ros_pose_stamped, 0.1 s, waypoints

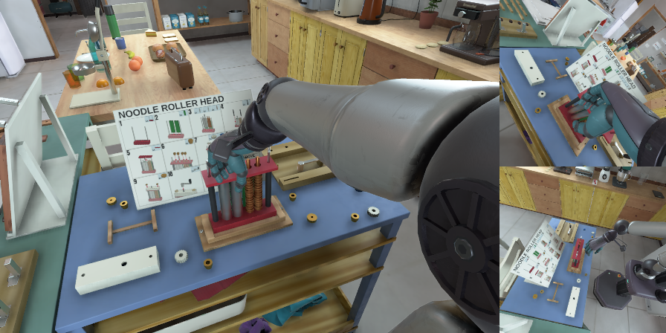R 492 15 252, 4 0 -100, 88 48 3, 34, tips 15 23 125, 21 71 126, 4 71 125, -13 72 122, -27 74 109. Base. Camera 42 121 645, 75 -25 -61, -34 -94 -3
pose: {position: {x: 0.4919, y: 0.0152, z: 0.2516}, orientation: {x: 0.512, y: 0.859, z: 0.009, w: 0.017}}
gripper: {position: 0.0337}
thumb: {thumb_x: 0.0150, thumb_y: 0.0225, thumb_z: 0.1246}
index: {index_x: 0.0211, index_y: 0.0714, index_z: 0.1255}
middle: {middle_x: 0.0037, middle_y: 0.0711, middle_z: 0.1252}
ring: {ring_x: -0.0126, ring_y: 0.0720, ring_z: 0.1218}
little: {little_x: -0.0273, little_y: 0.0736, little_z: 0.1093}
base: {forward: 0.0000, left: 0.0000, turn_left: 0.000}

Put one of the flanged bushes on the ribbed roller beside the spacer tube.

pose: {position: {x: 0.4857, y: 0.0623, z: 0.2056}, orientation: {x: 0.430, y: 0.903, z: 0.016, w: 0.012}}
gripper: {position: 0.0334}
thumb: {thumb_x: 0.0149, thumb_y: 0.0226, thumb_z: 0.1246}
index: {index_x: 0.0211, index_y: 0.0715, index_z: 0.1248}
middle: {middle_x: 0.0037, middle_y: 0.0709, middle_z: 0.1253}
ring: {ring_x: -0.0126, ring_y: 0.0729, ring_z: 0.1218}
little: {little_x: -0.0272, little_y: 0.0734, little_z: 0.1093}
base: {forward: -0.0003, left: 0.0008, turn_left: 0.000}
